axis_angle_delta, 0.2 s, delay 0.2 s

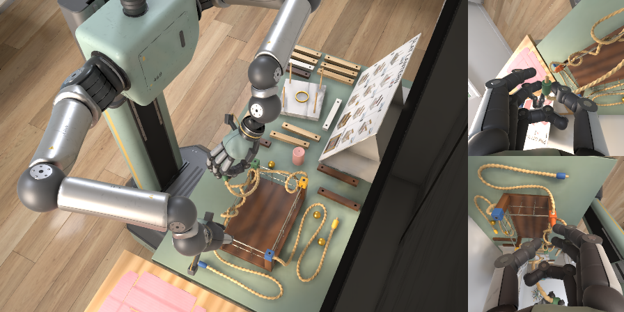R 505 -298 231, -14 42 -90, -95 -32 0, 15, tips 0 -16 145, 23 20 147, 0 16 146, -23 -21 97. L 453 -175 316, -22 -48 -85, 49 70 -52, 11, tips 0 16 145, 23 -24 146, 0 -13 147, -23 22 98. Base. Camera 905 -639 1442, -35 39 -85, 81 59 -6

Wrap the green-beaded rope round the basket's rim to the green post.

right position: -1.7 4.4 0.6; gripper: 1.4; thumb: 0.0 0.0 0.0; index: 0.0 0.0 0.0; middle: 0.0 0.0 0.0; ring: 0.0 0.0 0.1
left position: 2.5 1.9 -7.4; rotation: 0.12 -0.65 -0.75 26.6; gripper: 0.0; thumb: 0.0 -0.6 -0.2; index: 0.0 0.0 0.0; middle: 0.0 0.7 -0.3; ring: 0.0 0.0 0.1
base: 0.0 0.0 0.0
